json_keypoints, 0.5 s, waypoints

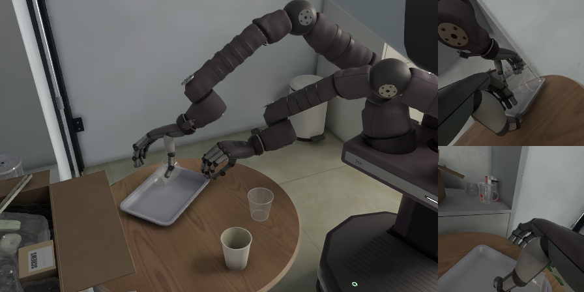R 741 -477 791, 49 11 -86, 50 -85 18, 80, tips 15 -6 139, 21 90 141, 4 89 140, -13 88 136, -27 92 121. L 583 -404 737, 59 -24 -77, -71 29 -64, 22, tips 15 -23 140, 21 -60 141, 4 -59 140, -12 -60 136, -27 -63 121. Camera 1219 451 1528, -52 -66 -55, -78 63 -2
{"right": {"points": [682.1, -489.5, 894.7, 715.9, -434.4, 781.9, 765.9, -518.9, 799.8], "thumb": [15.3, -5.6, 139.4], "index": [21.1, 89.6, 141.0], "middle": [4.2, 89.0, 140.2], "ring": [-12.8, 88.0, 136.2], "little": [-27.3, 92.4, 120.9]}, "left": {"points": [511.9, -375.9, 829.3, 567.8, -398.1, 723.3, 597.9, -410.3, 750.1], "thumb": [15.4, -22.5, 139.7], "index": [20.9, -59.7, 140.5], "middle": [3.9, -59.5, 140.3], "ring": [-12.4, -60.3, 136.0], "little": [-27.2, -63.4, 120.6]}}

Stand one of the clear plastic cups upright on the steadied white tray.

{"right": {"points": [643.5, -500.7, 899.6, 685.2, -447.5, 788.3, 728.0, -537.1, 807.4], "thumb": [15.3, -6.1, 139.2], "index": [21.0, 90.0, 141.0], "middle": [4.3, 89.4, 140.0], "ring": [-12.8, 90.7, 135.7], "little": [-27.3, 93.7, 120.6]}, "left": {"points": [519.9, -379.4, 815.5, 582.0, -404.2, 715.0, 599.9, -411.4, 731.1], "thumb": [14.5, -31.3, 139.7], "index": [20.9, -49.7, 140.6], "middle": [3.9, -52.6, 140.2], "ring": [-12.5, -50.3, 136.1], "little": [-27.2, -53.4, 120.6]}}
